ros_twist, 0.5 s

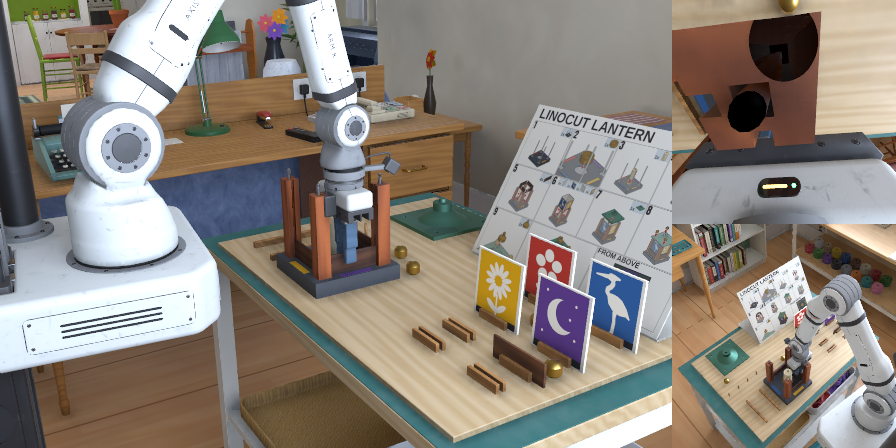R 425 72 888, 0 0 -100, 10 -99 0, 15. Base. Camera -30 -1060 1368, 34 88 -33, 93 -37 -3

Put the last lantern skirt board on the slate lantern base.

twist: {linear: {x: -0.001, y: -0.001, z: 0.209}, angular: {x: 0.00, y: 0.00, z: -0.01}}
gripper: {position: 0.015}
cmd_vel: {linear: {x: 0.000, y: 0.000}, angular: {z: 0.000}}
